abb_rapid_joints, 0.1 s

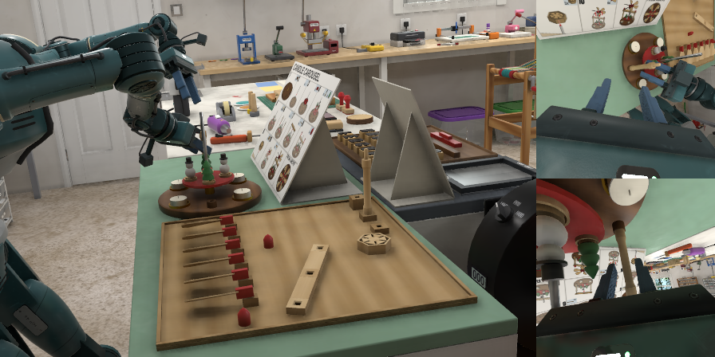R joints 99 -13 -114 91 -144 47 -86, 442 245 104, 57 57 -59, -70 71 0, 31. L joints 94 86 -82 99 -61 79 -9, 434 382 212, 25 -51 -82, -44 -82 37, 48. Torso joints 404. Base. Camera 429 -1167 450, 12 95 -29, 99 -14 -8
T_ROB_R: MoveAbsJ [98.8,-12.6,-114.4,90.7,-144.3,47.2,-86.0], vmax, fine, tool0;
T_ROB_R: g_MoveTo 30.8;
T_ROB_L: MoveAbsJ [93.9,85.8,-82.5,99.1,-61.4,79.0,-9.5], vmax, fine, tool0;
T_ROB_L: g_MoveTo 48.3;
Set_torso [404.4];
Set_base [0.0,0.0,0.0];

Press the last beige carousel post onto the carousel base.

T_ROB_R: MoveAbsJ [102.8,-8.2,-111.9,100.9,-142.7,53.3,-83.2], vmax, fine, tool0;
T_ROB_R: g_MoveTo 37.5;
